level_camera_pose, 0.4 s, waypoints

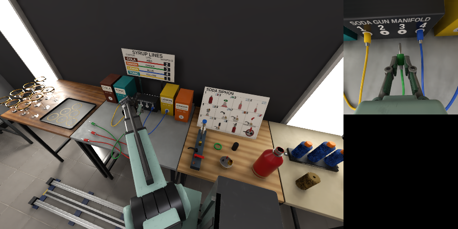R -238 778 820, 17 83 54, 95 0 -31, 17. Base. Head -73 45. Camera 857, 0 71 71, 100 0 0
R441695455517583554595500469017 B500500500 E500500

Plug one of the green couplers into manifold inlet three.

R443699460518583554595500469000 E501500
